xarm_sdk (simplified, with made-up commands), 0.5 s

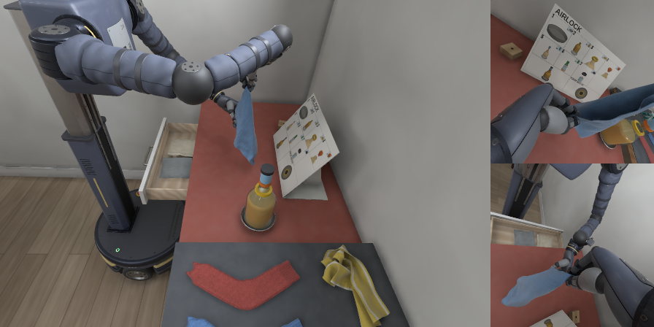R 536 -5 1146, 11 13 -99, -79 61 -1, 0, tips 13 45 125, 22 53 126, 4 52 127, -13 47 122, -28 49 109. L 509 44 965, 25 -89 -38, -89 -37 27, 0, tips 14 -40 125, 21 -51 126, 4 -48 125, -13 -47 122, -28 -49 110. Base. Camera 492 -847 1572, 5 73 -69, 100 1 8
right.set_servo_cartesian([536.3, -4.5, 1145.9, -179.4, 9.8, -127.6])
right.set_gripper_position(0)
right.move_thumb(13.5, 45.0, 125.0)
right.move_index(22.0, 53.3, 126.2)
right.move_middle(4.0, 52.3, 127.0)
right.move_ring(-12.7, 47.2, 121.5)
right.move_little(-27.9, 48.8, 109.5)
left.set_servo_cartesian([509.1, 43.9, 965.2, 145.0, -62.4, -35.8])
left.set_gripper_position(0)
left.move_thumb(14.4, -39.6, 125.0)
left.move_index(20.7, -51.0, 125.7)
left.move_middle(4.2, -47.7, 125.4)
left.move_ring(-12.8, -47.2, 121.5)
left.move_little(-28.1, -48.8, 109.5)
base.move(0.0, 0.0, 0.0)

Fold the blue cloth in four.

right.set_servo_cartesian([530.1, -14.6, 1137.3, -179.2, 9.7, -143.7])
right.move_thumb(17.0, 62.8, 118.9)
right.move_index(20.8, 43.6, 122.5)
right.move_middle(4.6, 44.6, 123.3)
right.move_ring(-12.7, 47.7, 121.5)
right.move_little(-27.8, 48.8, 109.5)
left.set_servo_cartesian([504.8, 56.0, 969.2, 151.6, -58.9, -42.6])
left.move_thumb(16.1, -57.0, 118.7)
left.move_index(19.7, -39.9, 122.1)
left.move_middle(4.6, -44.5, 123.7)
left.move_ring(-12.8, -47.1, 121.5)
left.move_little(-27.1, -49.6, 109.5)
base.move(0.2, 0.0, 0.0)
